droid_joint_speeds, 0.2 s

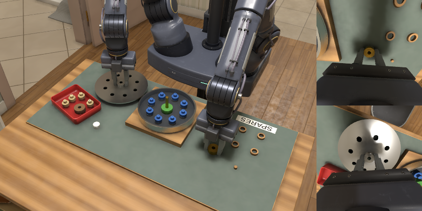R joints -11 24 -1 111 -25 51 5, 413 -169 43, 0 0 -100, -39 92 0, 29. L joints -22 41 -33 89 1 54 -4, 518 230 23, 0 0 -100, 0 100 0, 31. Torso joints 498. Base. Camera 1171 414 822, -63 -36 -69, -49 87 -1

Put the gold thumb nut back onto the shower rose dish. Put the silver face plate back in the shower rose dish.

[-0.16, -0.26, 0.11, -0.28, 0.16, 0.59, -0.02, 1.00, 0.00, 0.00, 0.00, 0.00, 0.00, 0.00, 0.00, 1.00, 0.000, 0.000, 0.000, 0.00]
